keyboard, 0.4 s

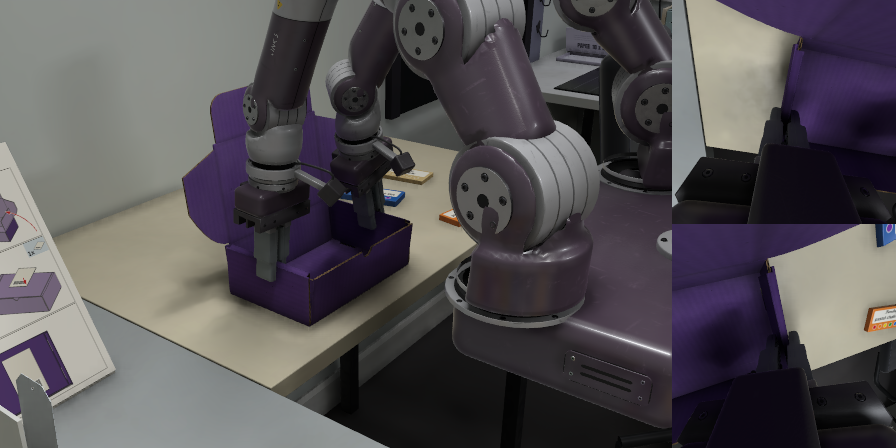R 48 478 1116, 14 96 24, 61 -27 75, 13. L -94 478 942, -7 100 0, 63 4 77, 9. Base. Camera 543, -1 40 92, 100 1 0

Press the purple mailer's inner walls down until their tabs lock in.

R> d2 r1 w1 k9 j8 x11 L> x1
